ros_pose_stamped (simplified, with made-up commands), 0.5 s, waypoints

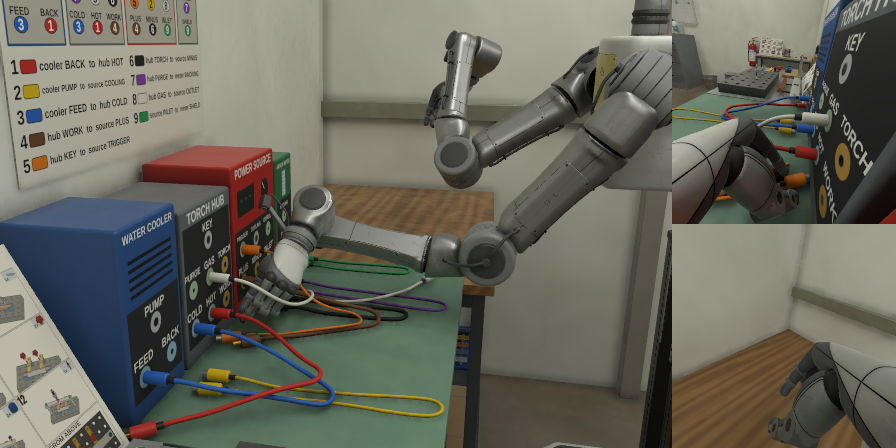R 504 -442 293, 37 21 -91, 43 -90 -3, 18, tips 15 27 134, 16 75 136, 7 47 80, -11 43 71. L 736 402 49, 58 25 -77, 42 -91 2, 10, tips 15 -32 134, 16 -69 135, 7 -47 80, -11 -43 72. Base. Camera 330 1410 507, 22 -94 -27, -97 -23 0
right_pose: {position: {x: 0.5044, y: -0.4422, z: 0.2926}, orientation: {x: -0.952, y: -0.215, z: -0.207, w: 0.063}}
right_gripper: {position: 0.0176}
right_thumb: {thumb_x: 0.0148, thumb_y: 0.0274, thumb_z: 0.1338}
right_index: {index_x: 0.0164, index_y: 0.0754, index_z: 0.1355}
right_middle: {middle_x: 0.0067, middle_y: 0.0469, middle_z: 0.0803}
right_ring: {ring_x: -0.0105, ring_y: 0.0433, ring_z: 0.0713}
left_pose: {position: {x: 0.7359, y: 0.4019, z: 0.0495}, orientation: {x: -0.919, y: -0.205, z: -0.330, w: 0.061}}
left_gripper: {position: 0.0103}
left_thumb: {thumb_x: 0.0155, thumb_y: -0.0317, thumb_z: 0.1341}
left_index: {index_x: 0.0163, index_y: -0.0692, index_z: 0.1353}
left_middle: {middle_x: 0.0071, middle_y: -0.0472, middle_z: 0.0804}
left_ring: {ring_x: -0.0106, ring_y: -0.0431, ring_z: 0.0716}
base: {forward: 0.0000, left: 0.0000, turn_left: 0.000}

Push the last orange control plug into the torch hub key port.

right_pose: {position: {x: 0.5041, y: -0.4424, z: 0.2927}, orientation: {x: -0.952, y: -0.215, z: -0.207, w: 0.062}}
right_thumb: {thumb_x: 0.0146, thumb_y: 0.0275, thumb_z: 0.1338}
right_index: {index_x: 0.0160, index_y: 0.0755, index_z: 0.1359}
right_middle: {middle_x: 0.0067, middle_y: 0.0470, middle_z: 0.0800}
right_ring: {ring_x: -0.0105, ring_y: 0.0433, ring_z: 0.0711}
left_pose: {position: {x: 0.7419, y: 0.4191, z: 0.0199}, orientation: {x: -0.919, y: -0.203, z: -0.332, w: 0.060}}
left_gripper: {position: 0.0105}
left_thumb: {thumb_x: 0.0152, thumb_y: -0.0321, thumb_z: 0.1342}
left_index: {index_x: 0.0159, index_y: -0.0697, index_z: 0.1354}
left_middle: {middle_x: 0.0071, middle_y: -0.0471, middle_z: 0.0804}
base: {forward: 0.0001, left: -0.0001, turn_left: 0.000}
